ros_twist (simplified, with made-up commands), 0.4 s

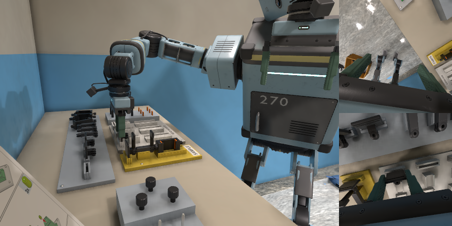R 461 -481 49, 0 -2 -100, -63 -78 2, 45. L 432 -4 250, 0 0 -100, 0 -100 0, 110. Base. Camera 969 -14 300, -84 -47 -27, -49 87 2

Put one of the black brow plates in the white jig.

right_twist: {linear: {x: 0.000, y: 0.000, z: 0.000}, angular: {x: -0.01, y: 0.00, z: 0.00}}
right_gripper: {position: 0.056}
left_twist: {linear: {x: 0.000, y: 0.000, z: 0.000}, angular: {x: 0.00, y: 0.00, z: 0.00}}
left_gripper: {position: 0.110}
cmd_vel: {linear: {x: 0.000, y: 0.000}, angular: {z: 0.000}}
